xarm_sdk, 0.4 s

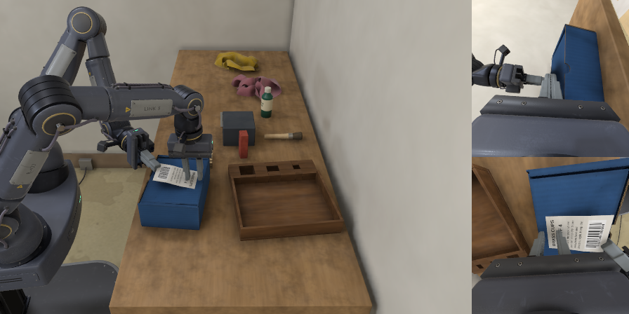R 529 -82 100, 5 -1 -100, -97 24 -5, 23. L 426 -33 104, 51 -85 -9, -13 3 -99, 0. Base. Camera 483 -943 772, 15 80 -58, 99 -17 2
right.set_servo_cartesian([529.0, -82.0, 99.6, -177.3, 0.1, -103.9])
right.set_gripper_position(177)
left.set_servo_cartesian([426.5, -32.5, 103.8, -95.3, -5.4, -148.4])
left.set_gripper_position(0)
base.move(0.0, 0.0, 0.0)

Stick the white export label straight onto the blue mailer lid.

right.set_servo_cartesian([528.2, -82.0, 88.9, -177.3, 0.1, -103.9])
left.set_servo_cartesian([426.3, -32.3, 103.4, -95.3, -5.5, -148.4])
